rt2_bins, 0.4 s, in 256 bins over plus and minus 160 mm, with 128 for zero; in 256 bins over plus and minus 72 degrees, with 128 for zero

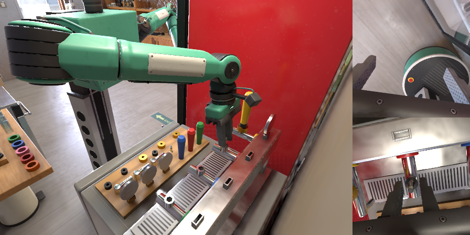R 699 -191 1065, 19 -5 -98, -24 -97 0, 26. L 245 481 832, 1 -1 -100, 48 -88 1, 110. Base. Camera 780 -648 1431, -39 74 -55, 88 47 -1

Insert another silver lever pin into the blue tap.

0 128 128 139 128 128 128 194 128 128 128 128 128 128 0 128 128 128
